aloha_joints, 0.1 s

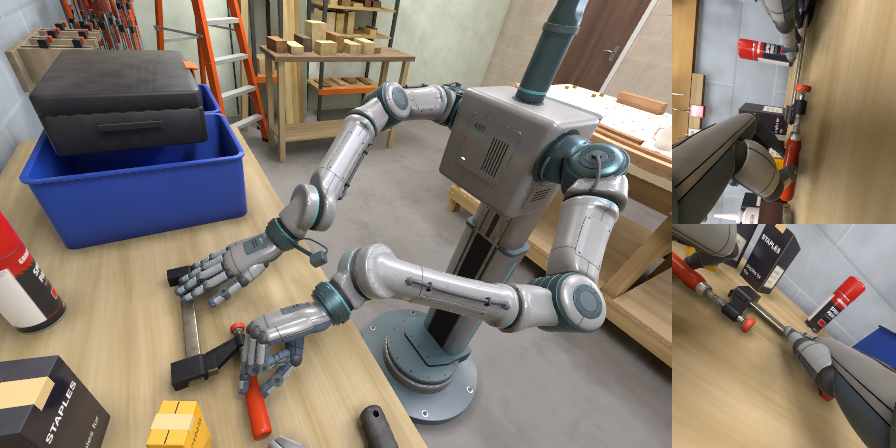R joints 102 -10 44 43 -83 -47 86, 753 63 -22, 21 0 -98, 98 -4 21, 27, tips 55 104 75, 27 141 91, 4 150 97, -18 142 92, -40 120 81. L joints 54 35 133 78 -7 59 172, 771 258 21, 51 51 -69, -85 43 -31, 0, tips 17 -37 120, 15 -66 123, 7 -32 73, -8 -28 66, -17 -31 57. Torso joints 787. Camera 802 468 470, -40 -68 -61, -89 44 9
[0.948, 0.608, 2.317, 1.369, -0.130, 1.030, 3.004, 0.00, 0.017, -0.037, 0.120, 0.015, -0.066, 0.123, 0.007, -0.032, 0.073, -0.008, -0.028, 0.066, -0.017, -0.031, 0.057, 1.774, -0.177, 0.771, 0.751, -1.446, -0.823, 1.493, 0.29, 0.055, 0.104, 0.075, 0.027, 0.141, 0.091, 0.004, 0.150, 0.097, -0.018, 0.142, 0.092, -0.040, 0.120, 0.081, 0.787]

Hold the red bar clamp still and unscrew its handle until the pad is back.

[1.079, 0.561, 2.263, 1.234, 0.047, 1.163, 2.791, 0.00, 0.020, -0.067, 0.103, 0.022, -0.029, 0.106, 0.007, -0.032, 0.071, -0.008, -0.029, 0.064, -0.017, -0.031, 0.057, 1.755, -0.180, 0.788, 0.722, -1.418, -0.835, 1.454, 0.25, 0.055, 0.104, 0.074, 0.027, 0.141, 0.091, 0.004, 0.142, 0.105, -0.018, 0.143, 0.092, -0.039, 0.121, 0.081, 0.787]
